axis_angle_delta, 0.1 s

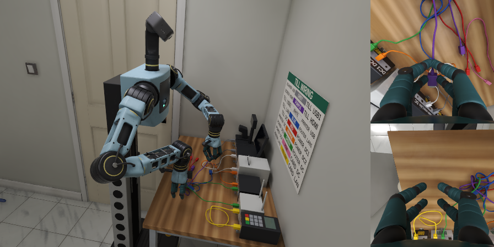R 248 -235 98, 1 0 -100, 0 100 0, 20, tips 19 -18 131, 19 18 131, -19 18 131, -19 -18 131. L 370 49 126, 0 0 -100, -85 53 0, 0, tips 18 3 130, 19 -6 132, -19 -15 131, -19 15 131. Base. Camera 367 -1021 798, -13 90 -41, 98 17 6

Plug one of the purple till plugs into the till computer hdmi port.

right position: -0.3 1.1 -0.1; rotation: 0.02 0.03 -1.00 2.0; gripper: 1.3; thumb: 0.0 0.3 -0.1; index: 0.0 -0.5 -0.1; middle: 0.0 -0.4 -0.1; ring: 0.0 0.3 -0.1
left position: 0.0 0.0 0.0; thumb: 0.0 -2.7 -1.9; index: 0.0 4.3 -3.8; middle: 0.0 4.1 -3.1; ring: 0.0 -4.3 -3.1
base: 0.0 0.0 0.0
